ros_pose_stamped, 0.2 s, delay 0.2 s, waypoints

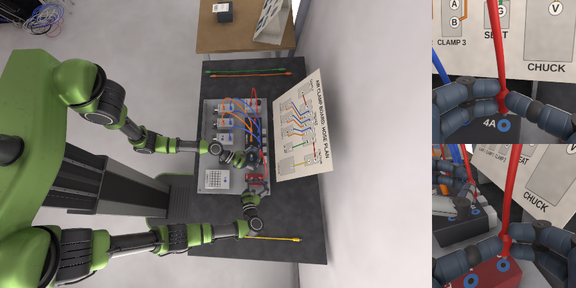R 620 84 918, 45 85 -29, 89 -43 11, 4, tips 0 -9 127, 12 12 131, -12 12 132. L 622 196 929, 95 21 -24, 17 -97 -16, 4, tips 0 9 128, 12 -12 131, -12 -12 132. Base. Camera 531 -116 2014, -12 33 -94, 99 5 -11
right_pose: {position: {x: 0.6205, y: 0.0837, z: 0.9177}, orientation: {x: -0.661, y: -0.453, z: -0.529, w: 0.279}}
right_gripper: {position: 0.0041}
right_thumb: {thumb_x: 0.0000, thumb_y: -0.0093, thumb_z: 0.1275}
right_index: {index_x: 0.0115, index_y: 0.0118, index_z: 0.1310}
right_middle: {middle_x: -0.0115, middle_y: 0.0120, middle_z: 0.1321}
left_pose: {position: {x: 0.6222, y: 0.1963, z: 0.9291}, orientation: {x: -0.787, y: -0.022, z: -0.606, w: 0.116}}
left_gripper: {position: 0.0040}
left_thumb: {thumb_x: 0.0000, thumb_y: 0.0089, thumb_z: 0.1279}
left_index: {index_x: 0.0115, index_y: -0.0121, index_z: 0.1307}
left_middle: {middle_x: -0.0115, middle_y: -0.0123, middle_z: 0.1322}
base: {forward: 0.0000, left: 0.0000, turn_left: 0.000}

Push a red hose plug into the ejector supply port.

right_pose: {position: {x: 0.6203, y: 0.0871, z: 0.9016}, orientation: {x: -0.653, y: -0.458, z: -0.536, w: 0.278}}
right_gripper: {position: 0.0000}
right_thumb: {thumb_x: 0.0000, thumb_y: -0.0022, thumb_z: 0.1234}
right_index: {index_x: 0.0115, index_y: 0.0033, index_z: 0.1261}
right_middle: {middle_x: -0.0115, middle_y: 0.0021, middle_z: 0.1261}
left_pose: {position: {x: 0.6224, y: 0.1981, z: 0.9123}, orientation: {x: -0.788, y: -0.022, z: -0.604, w: 0.117}}
left_gripper: {position: 0.0000}
left_thumb: {thumb_x: 0.0000, thumb_y: 0.0009, thumb_z: 0.1233}
left_index: {index_x: 0.0115, index_y: -0.0050, index_z: 0.1267}
left_middle: {middle_x: -0.0115, middle_y: -0.0023, middle_z: 0.1262}
base: {forward: 0.0000, left: -0.0008, turn_left: 0.000}
